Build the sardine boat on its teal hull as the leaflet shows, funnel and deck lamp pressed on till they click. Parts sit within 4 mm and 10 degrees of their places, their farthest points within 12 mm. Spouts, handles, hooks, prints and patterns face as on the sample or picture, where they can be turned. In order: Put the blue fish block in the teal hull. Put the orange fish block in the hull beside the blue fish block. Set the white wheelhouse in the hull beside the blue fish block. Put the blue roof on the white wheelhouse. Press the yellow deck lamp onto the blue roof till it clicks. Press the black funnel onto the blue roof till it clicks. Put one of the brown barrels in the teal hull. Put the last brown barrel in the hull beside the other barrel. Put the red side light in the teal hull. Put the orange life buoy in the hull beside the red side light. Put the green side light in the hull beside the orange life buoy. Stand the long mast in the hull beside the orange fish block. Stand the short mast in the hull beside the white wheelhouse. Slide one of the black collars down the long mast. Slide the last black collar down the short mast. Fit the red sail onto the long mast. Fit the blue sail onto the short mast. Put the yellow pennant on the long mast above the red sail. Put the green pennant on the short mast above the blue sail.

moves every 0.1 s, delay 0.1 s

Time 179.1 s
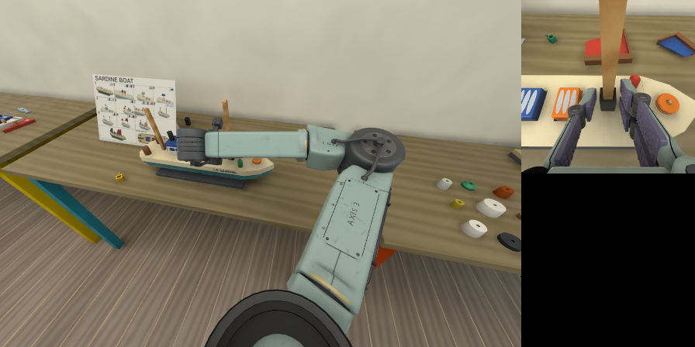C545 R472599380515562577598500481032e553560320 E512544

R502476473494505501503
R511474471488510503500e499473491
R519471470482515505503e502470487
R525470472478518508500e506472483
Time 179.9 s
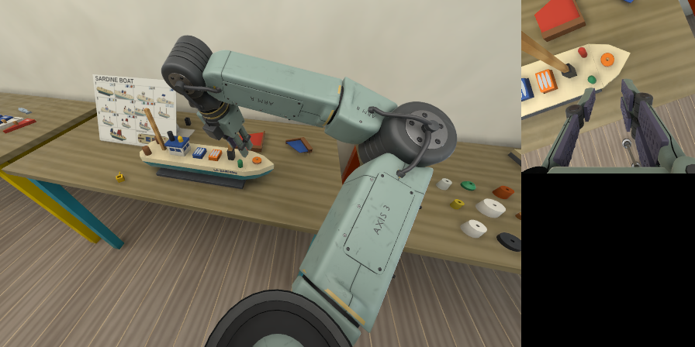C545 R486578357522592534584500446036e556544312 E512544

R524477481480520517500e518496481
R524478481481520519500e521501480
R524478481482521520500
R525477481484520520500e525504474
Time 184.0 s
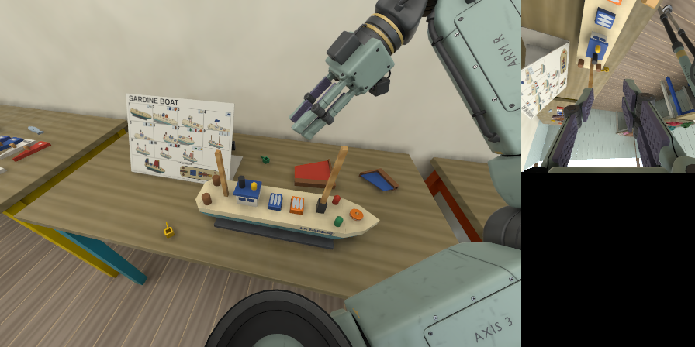C545 R521545332439579490516500401040e589553271 E512544

B521539499
B520537500
B519536500
B517533500
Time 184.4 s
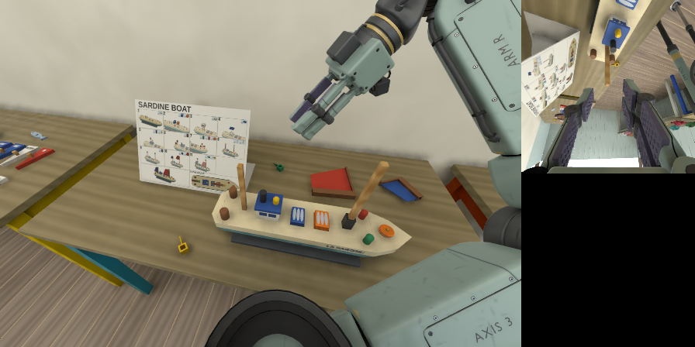C545 R521545332439579490516500401040e589553272 E512544

B516531500
B515528500
B513524500
B511521500
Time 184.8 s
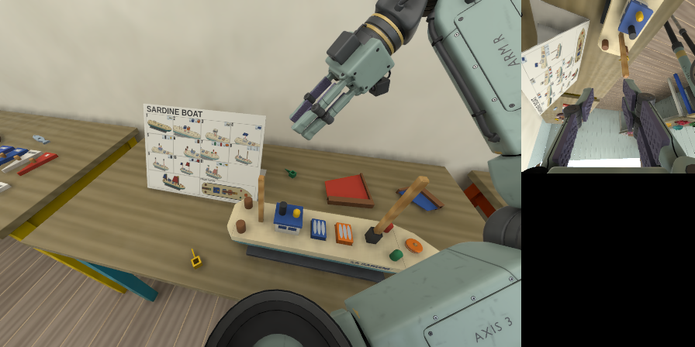C545 R521545332439579490516500401040e589553272 E512544

B508517500
B507513500
B506510500
B503506500
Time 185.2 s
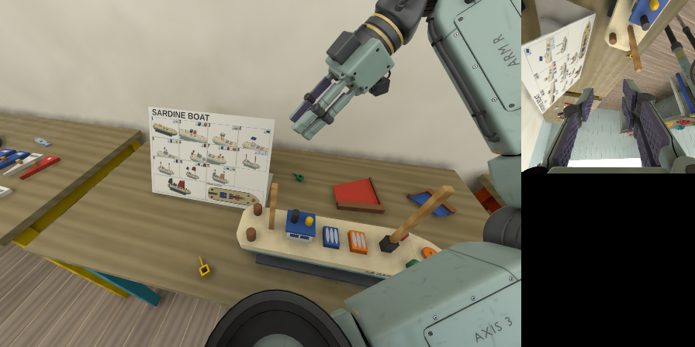C545 R521545332439579490516500401040e588553273 E512544

hold
hold
hold
hold
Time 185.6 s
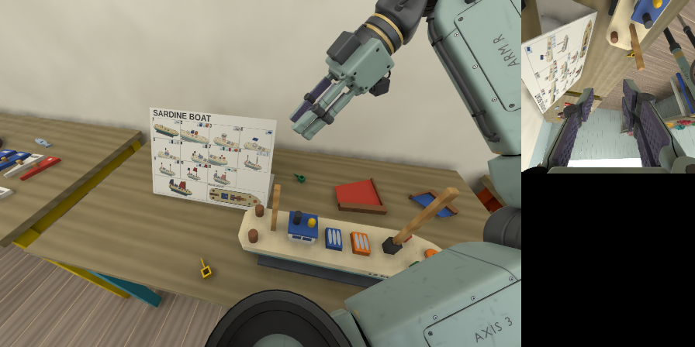C545 R521545332439579490516500401040e587553273 E512544

hold
hold
R500489504501501500500
R501477509502503500500
R501464514503505500500
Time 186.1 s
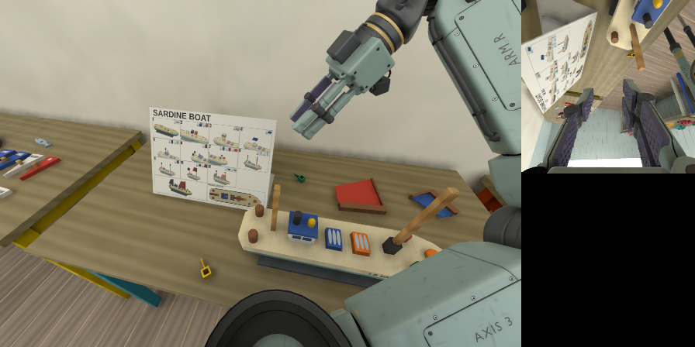C545 R521544332439579491516500401040e587552274 E512544

R501457517504506500500
R500454519504506499500
R500457519504506499500
R499464521503505500500
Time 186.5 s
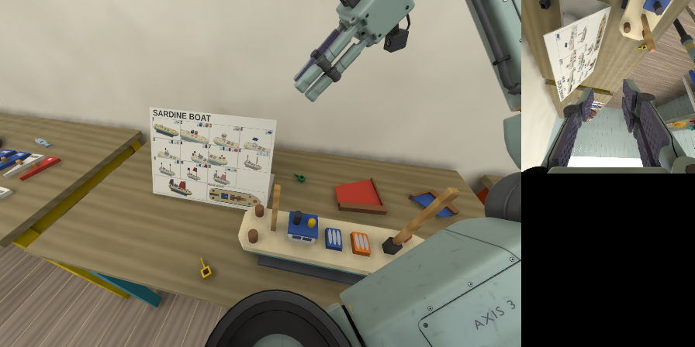C545 R521527339439579499508505400040e580540277 E512544

R498475524502503500500
R495493529501500501500
R493508534499497501500
R492521537498494502500
